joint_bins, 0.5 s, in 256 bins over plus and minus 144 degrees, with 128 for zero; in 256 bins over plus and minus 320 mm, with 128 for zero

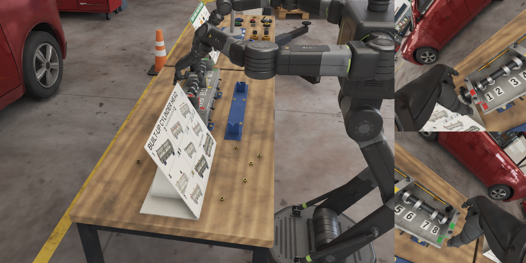R joints 94 50 -102 65 88 -51 15, 624 -395 226, -8 0 -100, 100 3 -8, 64, tips 15 -7 124, 15 100 125, 6 43 74, -10 40 66, -21 39 59. L joints 89 8 -91 63 62 -69 60, 619 -10 231, -8 0 -100, -100 3 8, 66, tips 15 7 124, 15 -104 124, 7 -43 74, -10 -40 66, -21 -39 59. Torso joints 376. Base. Camera 329 1268 860, 17 -82 -55, -98 -19 -1

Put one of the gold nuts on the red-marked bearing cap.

129 131 126 149 115 127 149 87 128 133 128 128 122 128 128 128 128 128 128 128 128 128 128 127 144 126 155 123 128 135 84 128 122 128 128 136 128 128 128 128 128 128 128 128 128 128 128 128 128 128
